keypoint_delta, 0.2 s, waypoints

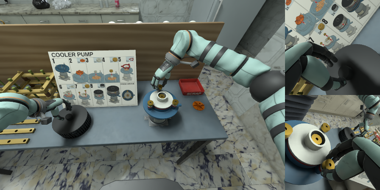R 83 372 373, 1 100 -1, -88 1 -47, 20, tips 12 23 104, 20 55 105, 6 56 106. L -345 449 276, 0 100 0, -13 0 -99, 36, tips 13 -15 104, 20 -63 105, 5 -63 105. Base. Head -2 41. Camera 551, 0 76 65, 100 -1 0

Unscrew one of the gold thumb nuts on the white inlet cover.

R502500500480500491513499512t503527488i498487495m499485492 L501500499497500496498499505t500500500i500499500m499501500 B500501500
